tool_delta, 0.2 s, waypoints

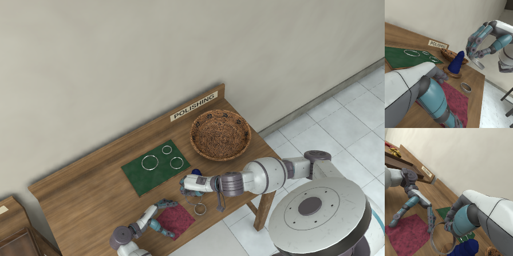R -73 1463 685, -32 94 12, -88 -35 34, 0, tips 21 50 152, 29 66 154, 5 63 154. L -145 1597 618, 85 53 1, -5 10 -99, 119, tips 22 11 151, 30 -130 154, 6 -130 155. Base. Camera 1619, -3 82 57, 100 4 0

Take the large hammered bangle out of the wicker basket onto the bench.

R538487538505501498501t504532485i500477489m501488494 L498500502500500501486t492496500i500500500m499502500 B500500500
